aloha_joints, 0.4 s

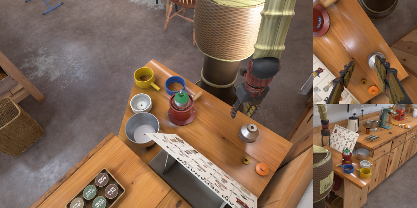R joints 69 33 36 84 -1 27 -20, 230 -539 161, -1 0 -100, 75 66 -1, 54. Torso joints 410. Base. Camera 209 -1047 921, -35 43 -83, 87 49 -11
[1.212, 0.575, 0.633, 1.459, -0.018, 0.476, -0.341, 0.41, 0.410, 0.000, 0.000, 0.000]

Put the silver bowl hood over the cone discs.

[1.115, 0.671, 0.627, 1.377, -0.001, 0.462, -0.261, 0.41, 0.410, 0.000, 0.000, 0.001]
